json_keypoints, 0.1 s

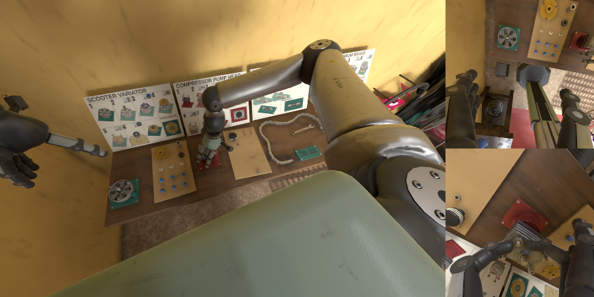R 492 -135 131, 13 2 -99, -58 81 -5, 14, tips 0 -18 129, 23 86 141, 0 14 130, -23 87 140. L 415 250 420, -1 0 -100, 0 -100 0, 126, tips 0 76 145, 23 -74 147, 0 -74 147, -23 -74 147. Base. Head -23 57. Camera 120 -27 737, 50 -21 -84, -39 -92 0
{"right": {"points": [476.9, -137.5, 249.7, 502.1, -148.5, 131.6, 482.4, -120.6, 129.8], "thumb": [0.0, -18.1, 129.0], "index": [23.0, 85.9, 141.3], "middle": [0.0, 13.8, 130.2], "ring": [-23.0, 87.3, 140.2]}, "left": {"points": [415.4, 250.5, 540.3, 414.8, 177.3, 420.4, 414.7, 323.4, 420.2], "thumb": [0.0, 75.7, 144.9], "index": [23.0, -74.0, 146.6], "middle": [0.0, -74.0, 146.6], "ring": [-23.0, -74.0, 146.6]}, "base": [0.0, 0.0, 0.000], "head": [-0.399, 0.992]}

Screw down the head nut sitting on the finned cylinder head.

{"right": {"points": [476.8, -137.6, 250.9, 508.3, -143.0, 133.8, 475.7, -126.4, 130.1], "thumb": [0.0, -19.6, 129.0], "index": [23.0, 94.9, 135.3], "middle": [0.0, 14.9, 130.2], "ring": [-23.0, 95.3, 135.2]}, "left": {"points": [415.3, 250.2, 541.5, 414.6, 176.9, 421.7, 414.7, 323.0, 421.3]}, "base": [0.1, -0.1, 0.000]}
